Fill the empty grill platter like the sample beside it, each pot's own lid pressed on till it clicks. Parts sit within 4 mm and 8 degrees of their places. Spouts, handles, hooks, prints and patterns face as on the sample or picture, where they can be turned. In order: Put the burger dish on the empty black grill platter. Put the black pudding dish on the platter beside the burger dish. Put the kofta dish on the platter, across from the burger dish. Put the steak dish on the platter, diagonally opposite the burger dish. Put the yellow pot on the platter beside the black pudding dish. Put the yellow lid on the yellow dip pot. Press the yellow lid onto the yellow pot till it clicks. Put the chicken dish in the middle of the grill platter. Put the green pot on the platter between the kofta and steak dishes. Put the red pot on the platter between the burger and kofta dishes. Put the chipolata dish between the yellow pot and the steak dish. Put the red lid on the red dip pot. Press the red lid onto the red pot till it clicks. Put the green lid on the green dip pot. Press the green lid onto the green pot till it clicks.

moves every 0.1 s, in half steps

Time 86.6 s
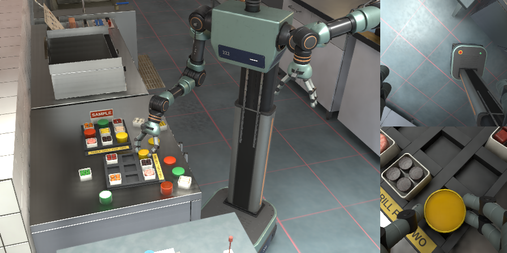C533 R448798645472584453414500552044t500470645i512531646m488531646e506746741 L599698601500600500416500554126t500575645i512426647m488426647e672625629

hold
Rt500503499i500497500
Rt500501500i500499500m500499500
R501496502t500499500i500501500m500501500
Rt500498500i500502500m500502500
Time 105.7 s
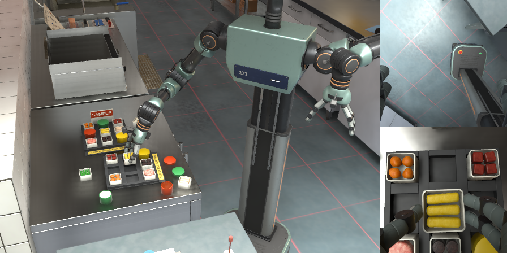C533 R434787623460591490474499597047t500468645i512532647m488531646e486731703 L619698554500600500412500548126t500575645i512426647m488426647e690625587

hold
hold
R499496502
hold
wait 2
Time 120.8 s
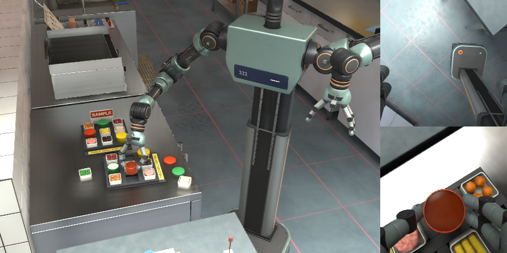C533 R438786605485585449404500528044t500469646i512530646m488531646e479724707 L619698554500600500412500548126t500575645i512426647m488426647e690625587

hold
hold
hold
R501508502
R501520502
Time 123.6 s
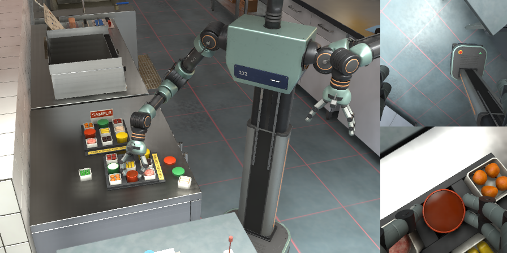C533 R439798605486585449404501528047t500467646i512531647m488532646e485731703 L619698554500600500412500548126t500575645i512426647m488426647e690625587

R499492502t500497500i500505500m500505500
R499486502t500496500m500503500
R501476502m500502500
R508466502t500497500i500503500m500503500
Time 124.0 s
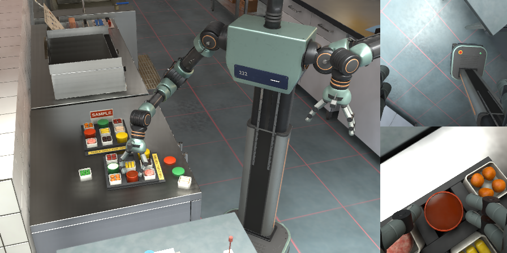C533 R439795605486585449404501528055t500463646i512535647m488535646e484730704 L619698554500600500412500548126t500575645i512426647m488426647e690625587

R534460499502498501500
R563464497506498500500
R591474493507498498500t500499500
R607486491509496498500
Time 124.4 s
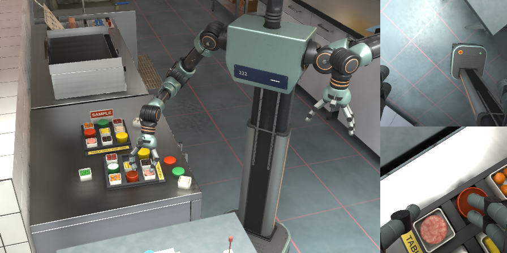C533 R453789604487587452403500526058t500462646i512537647m488537646e487730706 L619698554500600500412500548126t500575645i512426647m488426647e690625587

R613492488509496498500
R615496489509496496500
R615500489509496496500
R613502490509496498500
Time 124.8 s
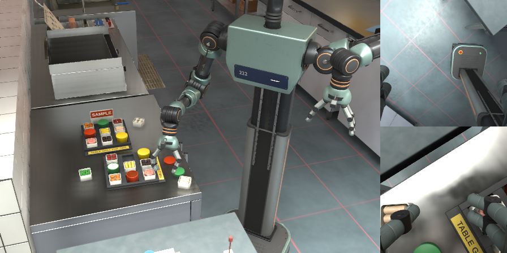C533 R477788602490590458403500523059t500462646i512537647m488537646e509741701 L619698554500600500412500548126t500575645i512426647m488426647e690625587

R605504490509496498500
R591506493507496498500
R566506494505498497500
R542506499
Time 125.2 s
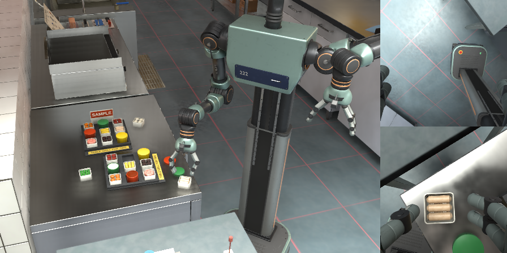C533 R494790600491592462402500522059t500462646i512537647m488537646e537744692 L620698554500600500412500548126t500575645i512426647m488426647e690625587

R516504501
R504502501
hold
hold
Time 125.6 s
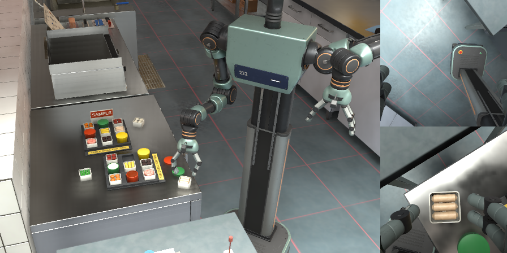C533 R496790600492592462402500521059t500462646i512537646m488537646e541744690 L619698554500600500412500548126t500575645i512426647m488426647e690625587

hold
R499506502
R499516504
R499528504
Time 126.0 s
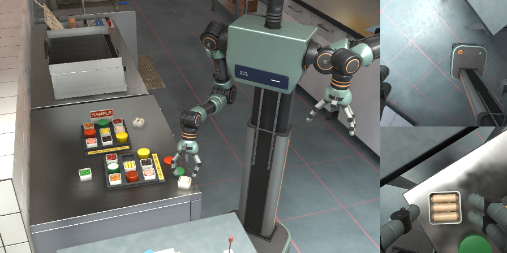C533 R496793600492592462402500521059t500462646i512537646m488537646e540744690 L620698554500600500412500548126t500575645i512426647m488426647e690625587

R499534504
R499534502
R499530502t500504500i500496500m500496500
R499522502t500511500i500489500m500489500
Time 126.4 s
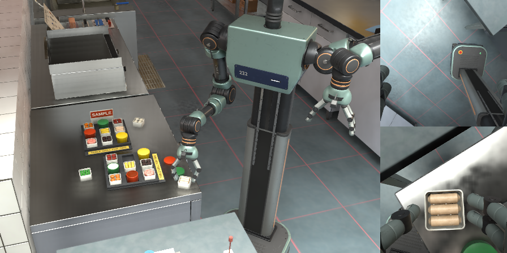C533 R496800600492592462402500521055t500463646i512535647m488536646e540744691 L620698554500600500412500548126t500575645i512426647m488426647e690625587

R499514504t500504500i500497500m500497500
Rt500502500i500498500m500498500
Rt500503499i500498500m500499500
Rt500506499i500496500m500496500
Ri500496499
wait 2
R499500502
R499502502
hold
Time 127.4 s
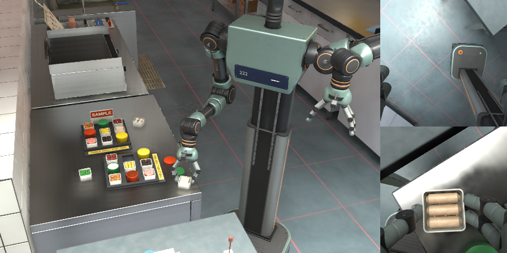C533 R495801600492592462402500522047t500468646i512532646m488532647e539744691 L620698554500600500412500548126t500575645i512426647m488426647e690625587

hold
R499498502
R499494502
R499482502500502500500
R495468505500506500500
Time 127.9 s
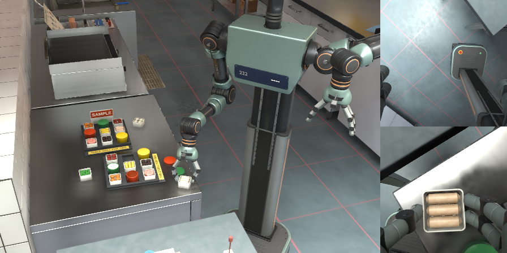C533 R495799600491592462402500522047t500468646i512532646m488532647e540744691 L620698554500600500412500548126t500575645i512426647m488426647e690625587

R482448514500518500500
R464436525500530500500
R446442537500534500500
R429456546500536500500
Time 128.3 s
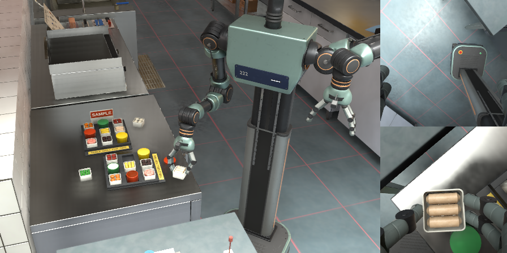C533 R489788604485592465408500539047t500468646i512532646m488532647e534744695 L620698554500600500412500548126t500575645i512426647m488426647e690625587

R421474550500538500500
R417484551500538500500
R416492553500538500500
R419496552499538502500
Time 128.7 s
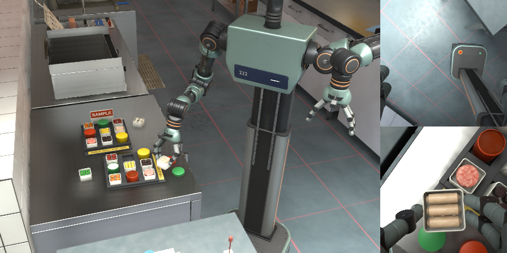C533 R471784615476592470422500562047t500468646i512532646m488532647e510739707 L619698554500600500412500548126t500575645i512426647m488426647e690625587

R419498552499538502500
R419498552500538500500
R418498554500538500500
R419500552500538500500
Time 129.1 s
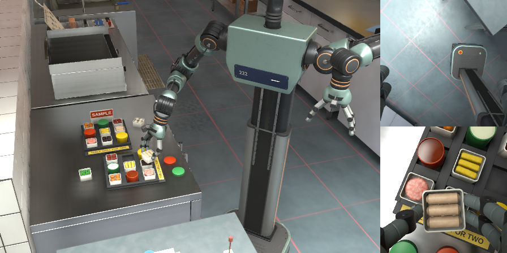C533 R454784626469592478442499581047t500468646i512532646m488532647e488725716 L619698554500600500412500548126t500575645i512426647m488426647e690625587

R416502553499538502500
R421504550499538502500
R426504548499536502500
R436506542500530500500
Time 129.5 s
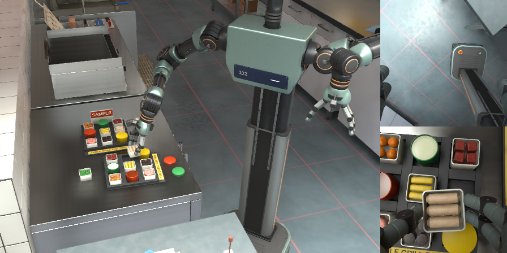C533 R436785636463592487466499594047t500468646i512532646m488532647e474711719 L619698554500600500412500548126t500575645i512426647m488426647e690625587

R456506531500520500500
R474504520500514500500
R489500509
R497498503
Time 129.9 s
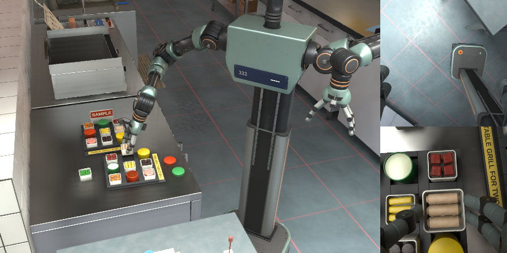C533 R429787640462592491477500597047t500468646i512532646m488532647e471708718 L619698554500600500412500548126t500575645i512426647m488426647e690625587

hold
hold
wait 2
R504498501
hold
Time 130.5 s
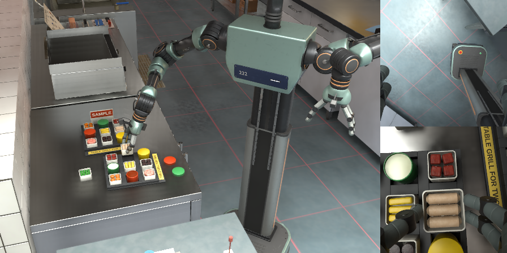C533 R430787640462592491476499597047t500468646i512532646m488532647e471708718 L619698554500600500412500548126t500575645i512426647m488426647e690625587

hold
Ri500497500m500496499
hold
hold
R501508502
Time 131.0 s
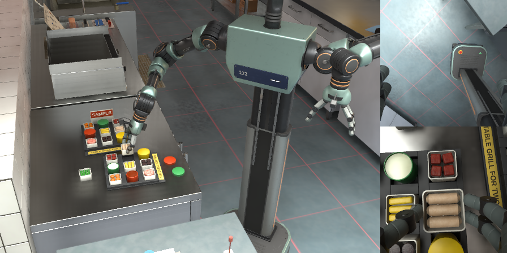C533 R430787640462592491476499597047t500468646i512532647m488532647e471708718 L619698554500600500412500548126t500575645i512426647m488426647e690625587

R501518502499500498500
R504528501
R504532501
R502530501
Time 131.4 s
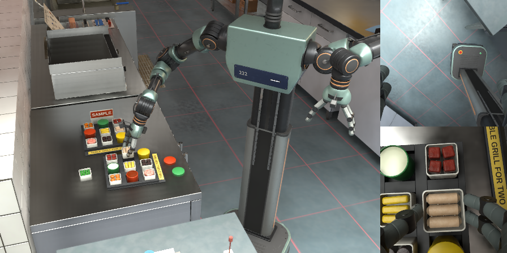C533 R430792640463593491477500597047t500468646i512532647m488532647e476714718 L619698554500600500412500548126t500575645i512426647m488426647e690625587

R499522502
R501518502
R501516502
R502514501
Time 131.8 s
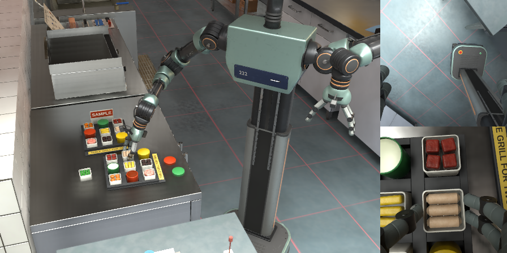C533 R430797640463593491476500597047t500468646i512532647m488532647e479719716 L619698554500600500412500548126t500575645i512426647m488426647e690625587

R502510501
R501506502
hold
hold
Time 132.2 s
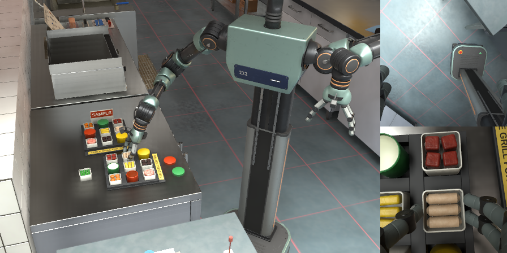C533 R430799640463593491476500597047t500468646i512532647m488531646e481720716 L619698554500600500412500548126t500575645i512426647m488426647e690625587

hold
R501498502t500502500i500498500m500498500
Rt500501500i500501500m500500501
Rt500499500i500502500m500502500
R502496501t500497500i500503500m500503500
R501492502t500496500i500503500m500504500
